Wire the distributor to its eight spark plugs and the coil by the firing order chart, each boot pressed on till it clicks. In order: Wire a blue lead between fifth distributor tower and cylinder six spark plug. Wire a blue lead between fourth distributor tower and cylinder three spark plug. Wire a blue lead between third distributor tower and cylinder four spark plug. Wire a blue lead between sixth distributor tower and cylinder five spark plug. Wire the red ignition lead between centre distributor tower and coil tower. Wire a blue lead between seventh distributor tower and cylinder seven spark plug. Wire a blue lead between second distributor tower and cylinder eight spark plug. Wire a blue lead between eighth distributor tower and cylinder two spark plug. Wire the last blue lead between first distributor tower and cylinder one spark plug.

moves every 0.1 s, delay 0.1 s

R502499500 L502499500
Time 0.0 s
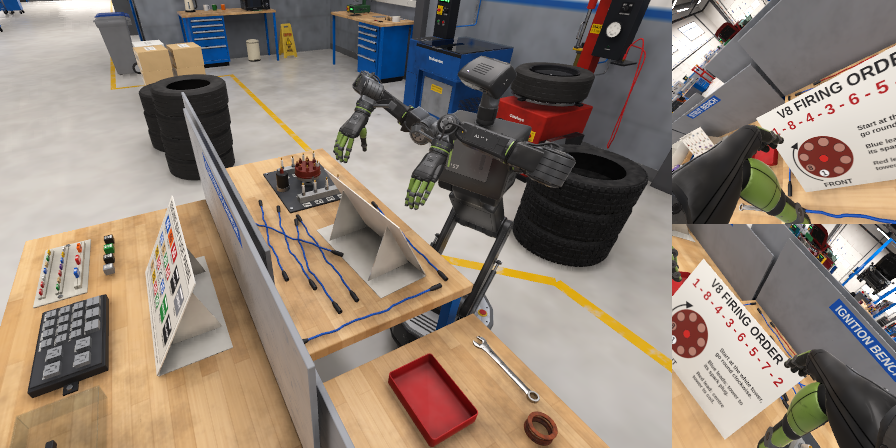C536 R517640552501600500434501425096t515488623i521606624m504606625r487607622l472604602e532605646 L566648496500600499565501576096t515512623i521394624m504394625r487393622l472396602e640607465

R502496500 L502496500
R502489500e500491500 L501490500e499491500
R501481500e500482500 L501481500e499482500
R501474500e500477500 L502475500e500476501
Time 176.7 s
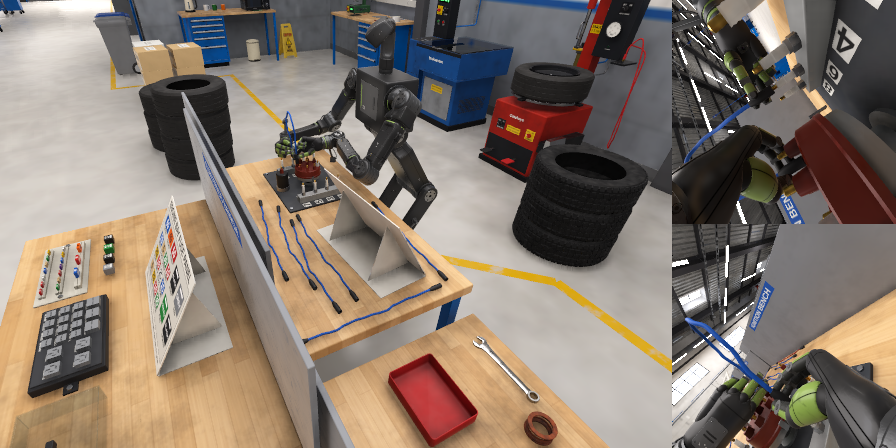C536 R447687660566496425425495434009t515533625i524557625m505558626r490543556l478542551e494686754 L456678630452508413588501452007t513464624i526440625m505442625r490457556l478458551e532679592

R504509501m502481489l501500500 L500500499t503511501i499492500m501490501l500501506
R504510501 L499497500t502510501i499493500r500500502
R505511501502499500500t501537482i498480491 Lt500503500i499498500m500498500r500500502l500500502
R506512501 Lr500500502
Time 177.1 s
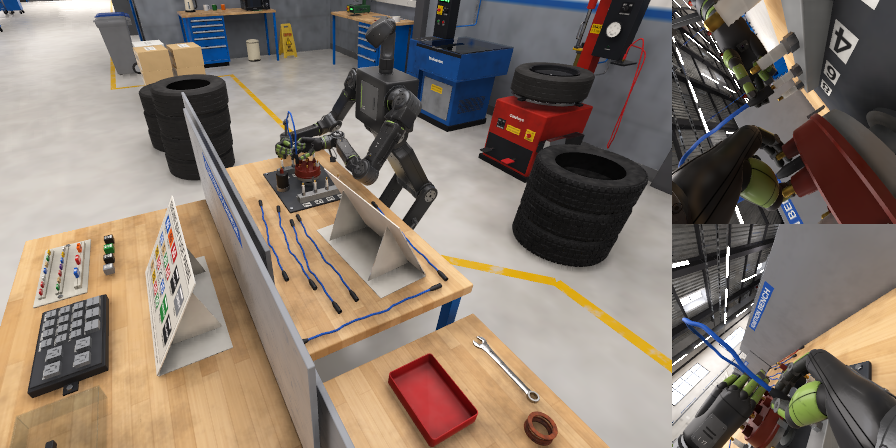C536 R447688661566496425425494434009t517534625i522558625m509558626r490543556l478542551e495686754 L456679629452509412588499452025t515473624i524433625m506433625r490459563l479461558e531679593

Lr500500502
R505510500502500500500t503538481i496481492m495480490 Lt500499500
Lr500501501
R504510499
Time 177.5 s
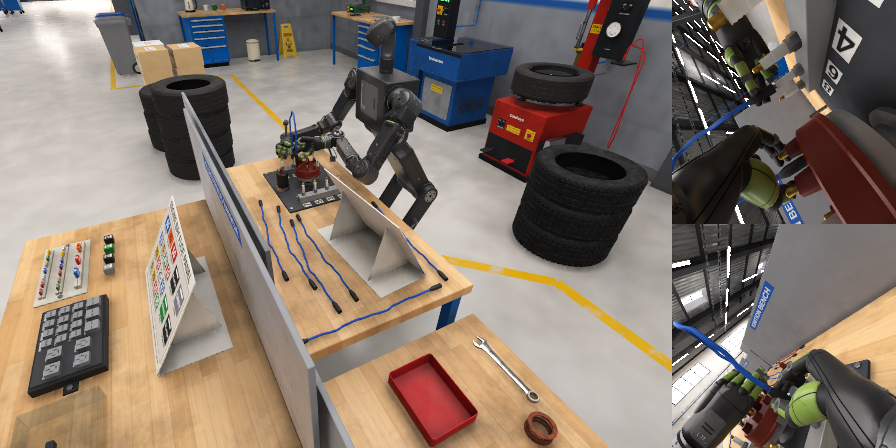C536 R448688661566496425425494434009t517535624i524558626m509559626r490543556l478542551e496686754 L456678630452509413588499452027t515474624i524432625m506432625r490459565l479461560e531679593

hold
hold
hold
L501498501
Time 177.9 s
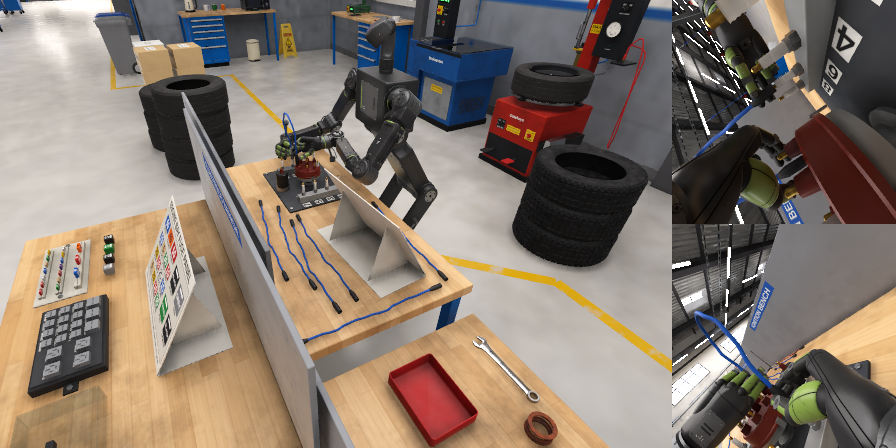C536 R448689661566496425425493434008t519538624i522562627m504560627r490543556l478542551e496687753 L456678629452509413588499452027t515474624i524432625m506432625r490460566l479461560e531679593

hold
L501499500
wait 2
R506510502
R506510503
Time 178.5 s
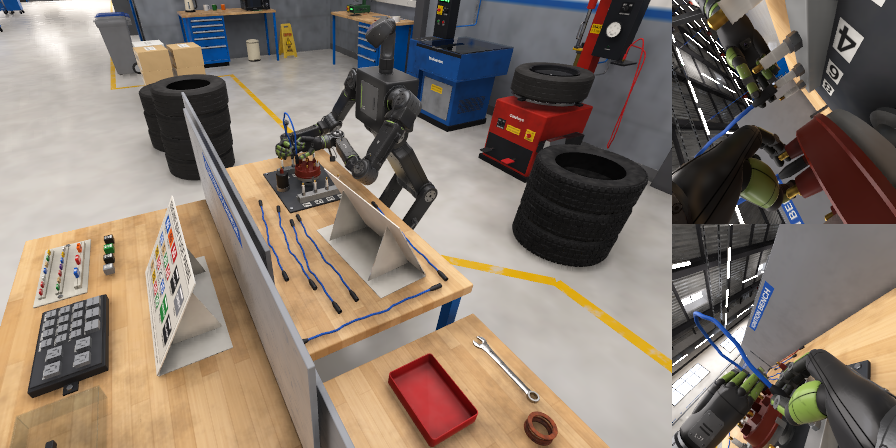C536 R448689661566496425425493434008t520538624i522562627m504560627r490543556l478542551e496687753 L456678630452509413588499452026t515474624i524432625m506432625r490460566l479461560e531679593

R507510503
R507511504e501498506
hold
hold
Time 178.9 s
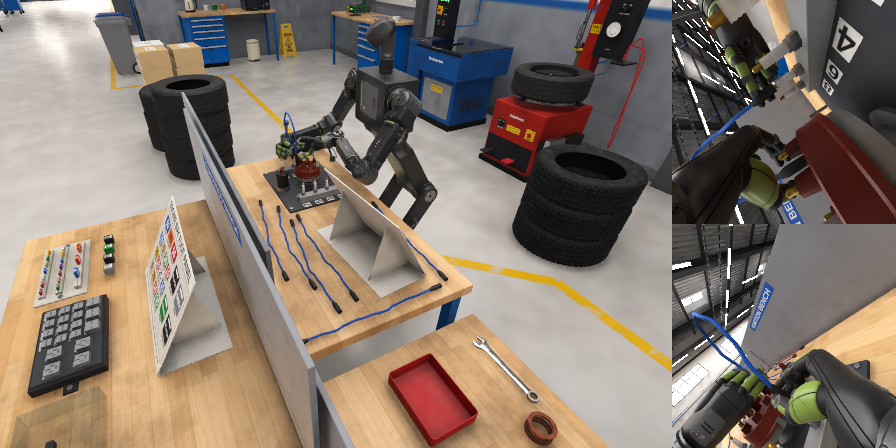C536 R448689661566495425425493435008t519539624i522563627m504561627r490543556l478542551e496686754 L456678629452509413588499452026t515474624i524432625m506432625r490460566l479461560e531679593

R506508502i498475490m501476487
hold
hold
hold
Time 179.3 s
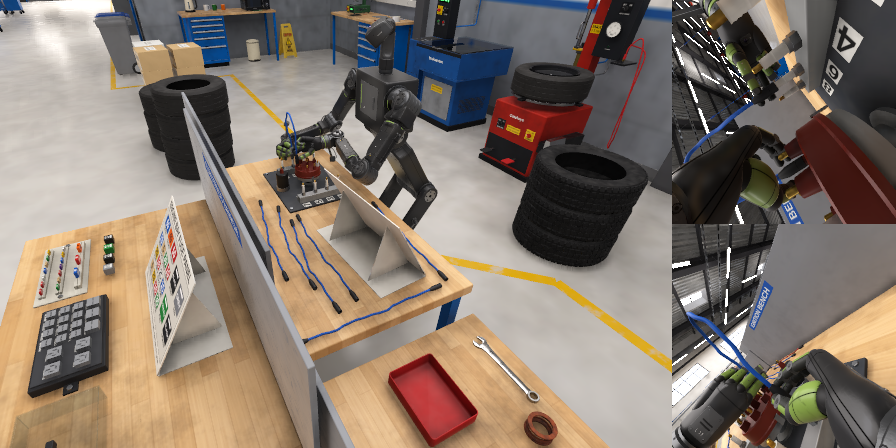C536 R448690661566496425425493434008t519539624i525563627m506562628r490543556l478542551e496686755 L456678630452509413588499452026t515474624i524432625m506432625r490460566l479461560e531679593

hold
R505504501t499519492i496486496m499486494 L505496506500500501500
R504503500t500502500i499499500m500498500 L509493513501501502500
R503501499t500498500i500502500m500502500 L513490518
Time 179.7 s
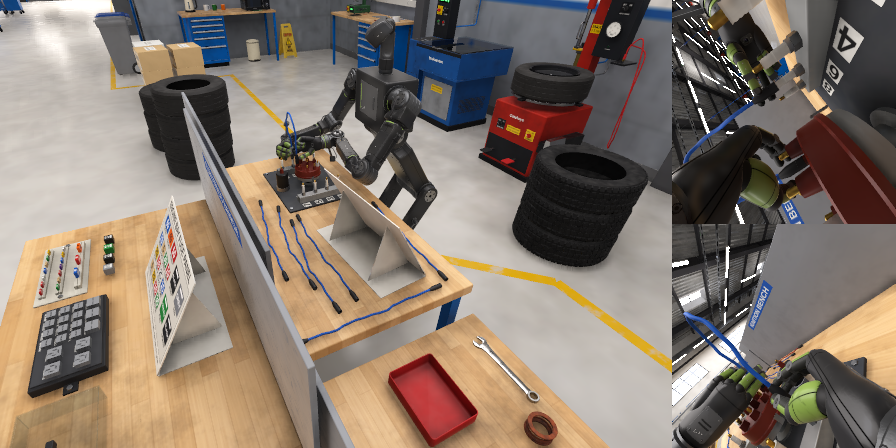C536 R448690661566496425425494434008t520539624i527562627m507562628r490543556l478542551e496686755 L456678630452509412588499452026t515474624i524432625m506432625r490460566l479461560e531679594

R502500498t500496500i500503499m499503499 L516489518502500500500
R501498497t498491500i499506499m499506498r500499502l500499501 L517487511505500498500
R499497498t496489500i497506498m499506497l500498503 L516486499508500496500
R495495503t496492500i497502499m499502498r500498506l501497504 L514487483511499494500e505498489
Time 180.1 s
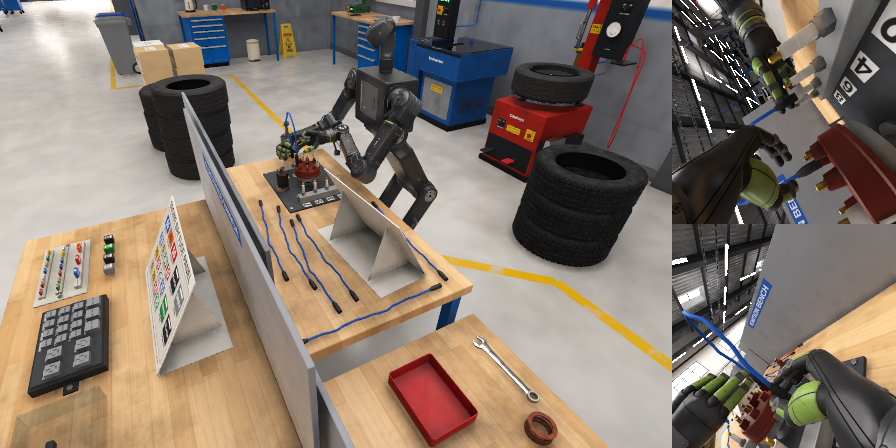C536 R448690661566497425425495434018t520534624i527567627m507567627r490542557l478542551e495686755 L462674638451512413587501451026t515474624i524432625m506432625r490460566l479461560e530681599

R491495510t497496500i498499499m500499499r500499504l501499505 L512489470514499493500e510496478
R486492516500500501500t498499500i499498500m500498500 L510490462516499492500
R484488520500500503500i500498500m500498500r500500502l500500503 L510490460516500491500
R484483522502499506500 L510490459516500491500
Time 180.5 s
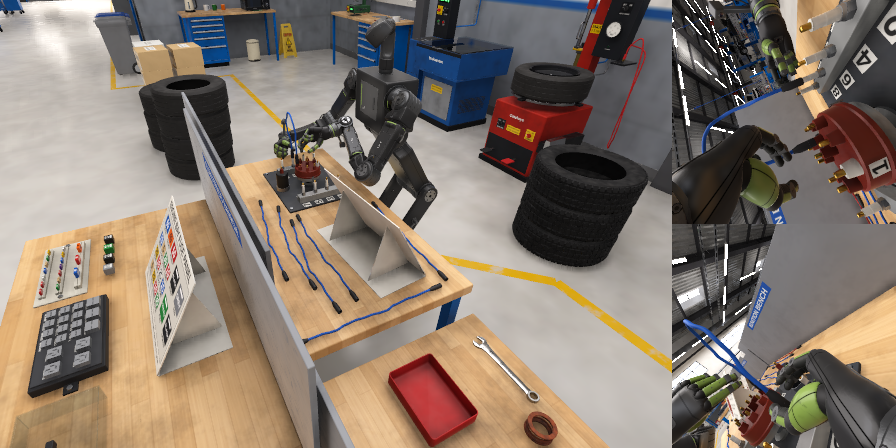C536 R444688665566497425425495434027t516526624i524569625m506569625r490541562l479539557e493684756 L467670627454534418588502452026t515474624i524432625m506432625r490460566l479461560e535680591

R486480521503498508500t499500500r500500502l500500502 L510490458517499492500
R491476516503498512500r500500502 L510490458517499492500
R497474511504498515500r500500502 L510491458517500491500
R500472508504498517500 L511491458517500491500e525483469
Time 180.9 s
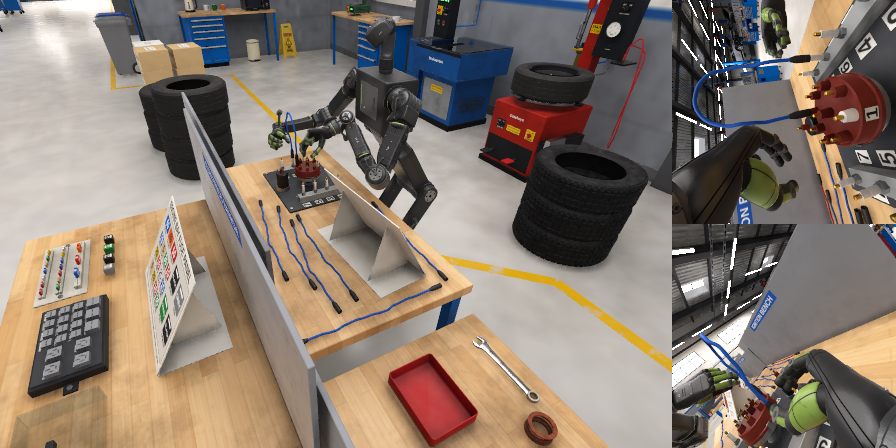C536 R438681674568508427428488432026t515526624i524567625m506567625r490541564l479539559e488679760 L471667610460559429588503453026t515474624i524432625m506432625r490460566l479461560e544677578

R501472508505498518500r500500501 L511491458516499492500
R502471507505497518500 L514491458515498493500
R502471507505497518500e489481512 L517493458515497494500
R501472508504497518500 L523495458513495496500
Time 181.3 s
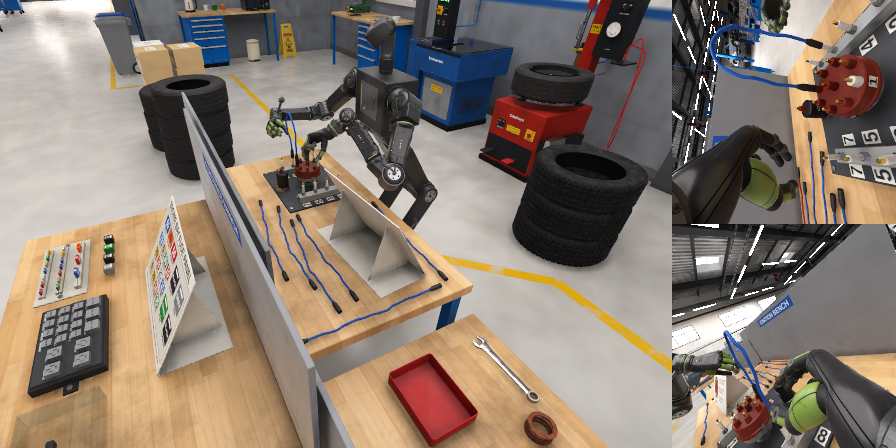C536 R437670677565530431435475428026t515526624i524567625m506567625r490541566l479539559e484673765 L476664593469578445589503454026t515474624i524432625m506432625r490460566l479461560e556670566

R502472508504498518500 L528496458510493497500
R503472507505498517500 L532497458508492499500
R502472508505497517500 L534498458507490500500e552488495
R502472508504497518500 L536498458507490499500e549492502
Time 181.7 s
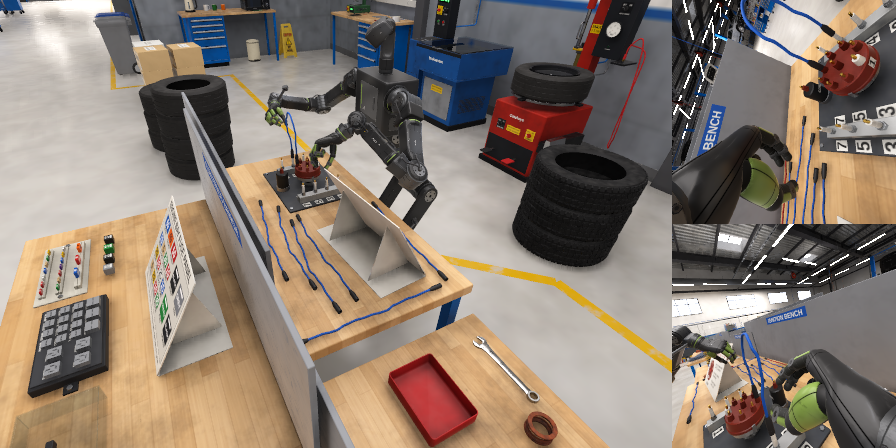C536 R437660681557551436446464424026t515526624i524567625m506567625r490541566l479539559e481665770 L488663575477587456593506463026t515474624i523432625m506432625r490460566l479461560e577663559

R502473508504498518500 L536498458507490499500e543498508
R502472508505498517500 L535498457506489499500e535504512
R502473508505497517500 L535499458506489499500e525510515
R502473507505497518500 L536498458506490499500
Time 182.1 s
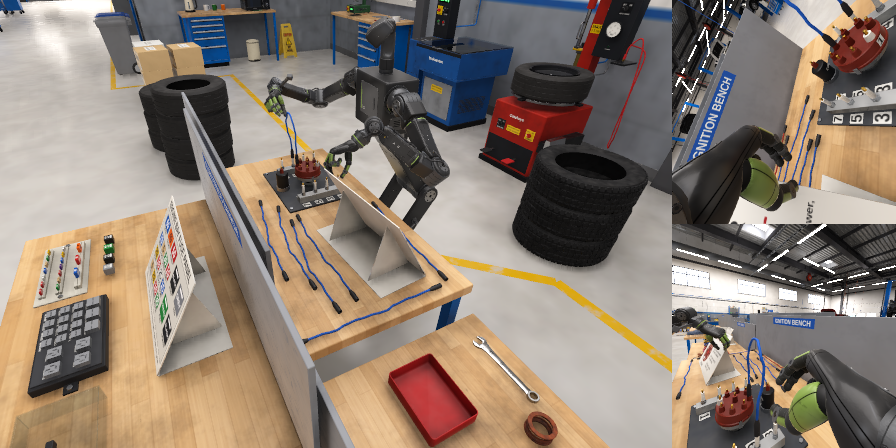C536 R437650684546567441458458420026t515526624i524567625m506567625r490541566l479539559e477658773 L501663560482591462597509476026t515474624i523432625m506432625r490460566l479461560e595662562

R502474507505498518500 L536499458506490499500
R503473508504498518500 L536499457507489499500
R504473509504497517500 L536499457507489499500
R503474508505497517500 L536499458506490499500
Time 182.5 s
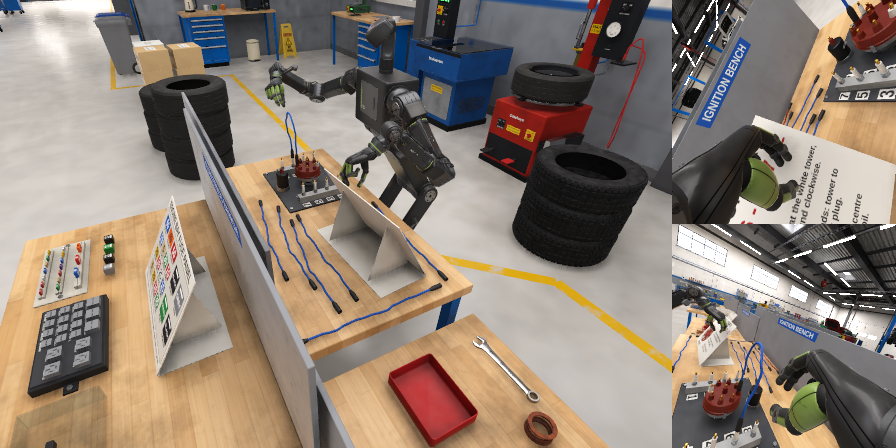C536 R436638688526582448475454415026t515526624i524567625m506567625r490541566l479539559e474651774 L518662540489595471599510493026t515474624i523432625m506432625r490460566l479461560e602666567

R503475507505498517500 L536499459506490499500
R503477507504498515500 L536499459506490499500
R502481506503498513500 L536498459506490499500
R502487505502498509500 L536498459506490499500
